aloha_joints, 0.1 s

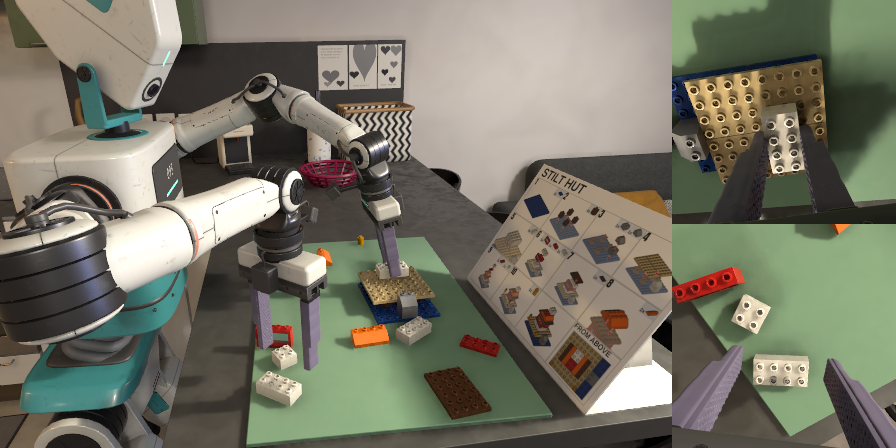R joints 121 67 -114 129 -78 86 11, 346 -271 975, 1 0 -100, 74 -67 0, 80. L joints 115 -4 -125 64 -61 67 61, 574 -13 970, 21 2 -98, -7 100 1, 30. Torso joints 356. Base. Camera 353 -867 1415, 11 92 -37, 99 -13 -2
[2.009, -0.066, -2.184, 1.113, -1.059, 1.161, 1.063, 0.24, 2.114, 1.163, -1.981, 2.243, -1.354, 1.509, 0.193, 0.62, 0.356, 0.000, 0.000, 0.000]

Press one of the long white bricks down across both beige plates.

[1.999, -0.066, -2.189, 1.122, -1.067, 1.144, 1.073, 0.00, 2.085, 1.255, -2.006, 2.291, -1.412, 1.515, 0.071, 0.62, 0.356, 0.000, 0.000, 0.000]
